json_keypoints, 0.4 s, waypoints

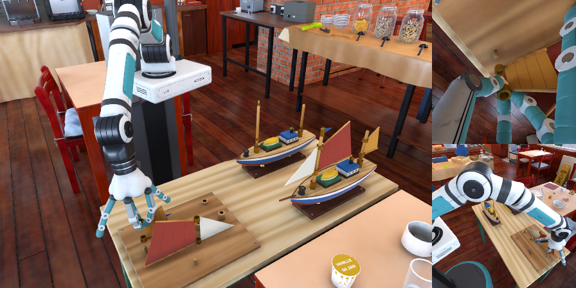R 574 -474 118, 23 -3 -97, 97 -12 23, 12, tips 0 -14 146, 100 -32 140, 8 11 147, -8 11 146, -98 -32 140. Base. Camera 1147 -763 713, -60 61 -51, 72 70 -2
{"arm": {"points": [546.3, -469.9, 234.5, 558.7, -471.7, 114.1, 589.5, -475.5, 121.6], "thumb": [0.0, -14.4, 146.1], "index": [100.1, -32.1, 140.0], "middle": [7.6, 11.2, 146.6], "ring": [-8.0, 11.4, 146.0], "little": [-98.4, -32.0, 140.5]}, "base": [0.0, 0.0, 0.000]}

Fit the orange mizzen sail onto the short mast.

{"arm": {"points": [548.7, -411.4, 302.9, 566.6, -413.8, 183.9, 586.0, -416.1, 188.6], "thumb": [0.0, 2.5, 135.2], "index": [100.5, -32.2, 139.8], "middle": [-1.4, -3.4, 136.7], "ring": [0.4, 0.1, 137.8], "little": [-91.0, -29.2, 143.8]}}
